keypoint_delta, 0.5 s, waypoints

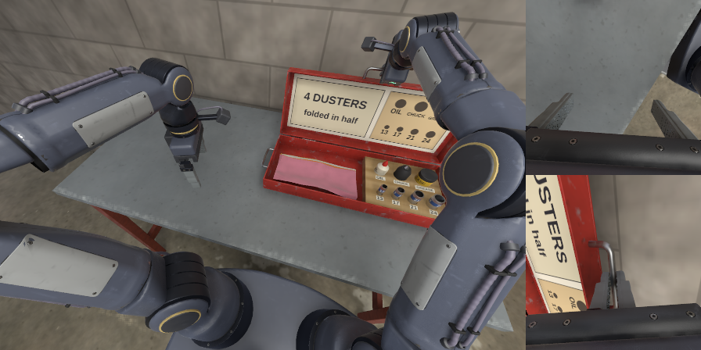R 359 285 608, 22 63 75, 18 -78 60, 9. L -167 408 348, 0 100 0, 6 0 -100, 110. Base. Camera 591, 0 79 61, 100 0 0

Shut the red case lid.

R496495489503494502500508492 L500500500 B500500500
